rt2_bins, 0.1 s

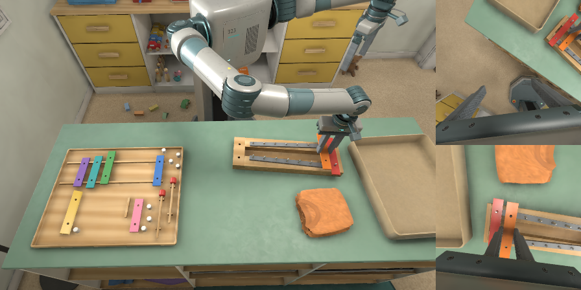R 643 55 862, 0 0 -100, -56 -83 0, 29. L 431 334 1026, 0 0 -100, 24 -97 0, 128. Base. Camera 911 -546 1658, -50 27 -82, 49 87 -1

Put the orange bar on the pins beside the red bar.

0 128 128 127 128 128 127 212 128 128 128 128 128 128 0 128 128 128
